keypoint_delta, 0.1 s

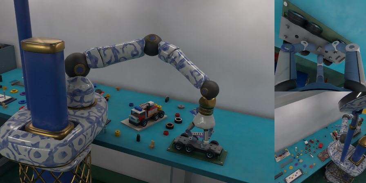R 289 712 1142, -4 100 1, 91 5 -42, 28, tips 0 -23 132, 19 11 131, -19 11 131. Base. Camera 757, 1 39 92, 100 -2 0

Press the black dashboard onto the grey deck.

R500488499495499503503499499t500499501i501501501m498501501 B500500500
